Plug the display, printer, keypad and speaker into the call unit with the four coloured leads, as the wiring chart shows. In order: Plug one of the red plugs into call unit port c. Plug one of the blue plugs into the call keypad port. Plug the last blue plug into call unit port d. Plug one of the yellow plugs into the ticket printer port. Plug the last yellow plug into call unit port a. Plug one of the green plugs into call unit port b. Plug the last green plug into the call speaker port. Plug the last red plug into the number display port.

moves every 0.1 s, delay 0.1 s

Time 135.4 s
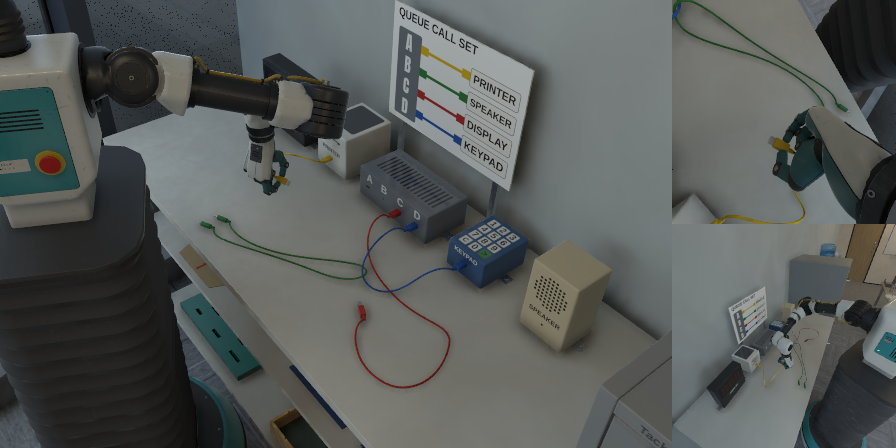C541 R469764588535583544463556426004t518533606i518560608m506545564r490543557l478542552e492678528

R528500496491473492500
R529501496489473492500
R530501497488474492500
R530502498487475493500
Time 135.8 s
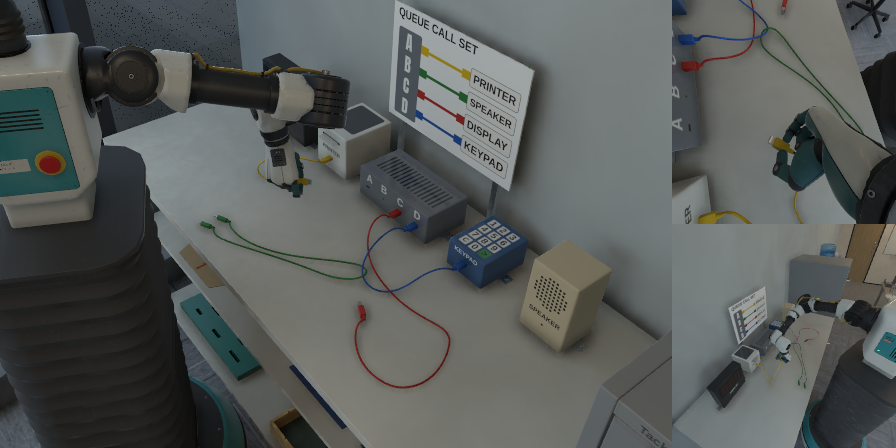C541 R481765586527585545502546411004t518533606i518560608m506545564r490543557l478542552e493674529

R530503498486475493500
R531505499485475494500
R532506501485476494500t500504498i501494497m500500499r500500499
R533507502484478494500t500505497i501493496
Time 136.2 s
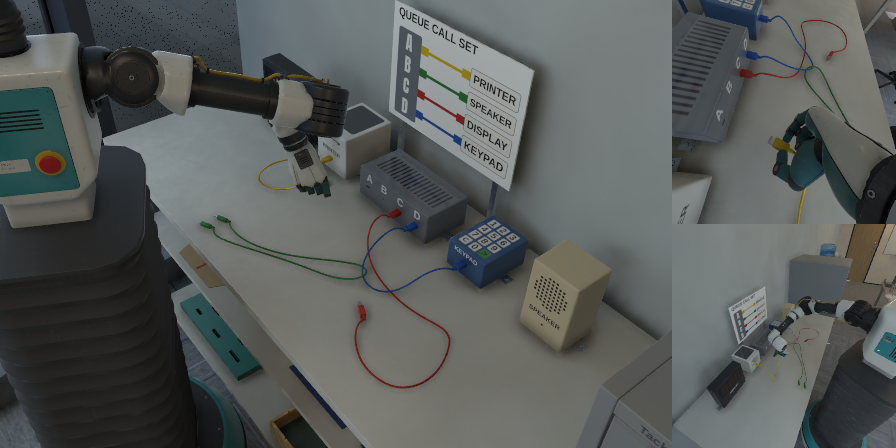C541 R497768586519592534543523413004t518533606i518560608m506545563r490543557l478542552e492679528

R533510504484480495500t500506497i501492496
R532513506485483496500t501507496i502491495
R527514507489488497500t501508496i502490495
R520512508494493498500l500500499
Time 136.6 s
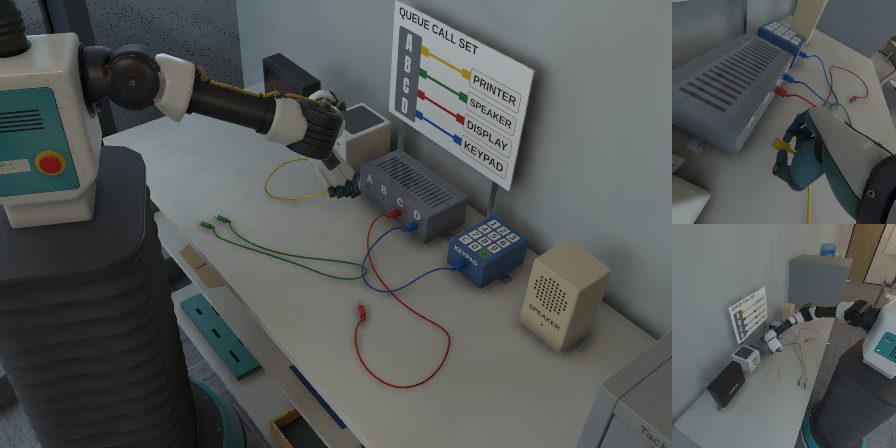C541 R509773587518596520563504422004t518533606i518560608m506545563r490543556l478542551e489688527

R510507506497496498500
hold
R499499500t500507497i501491496
Rt500504498i501494497
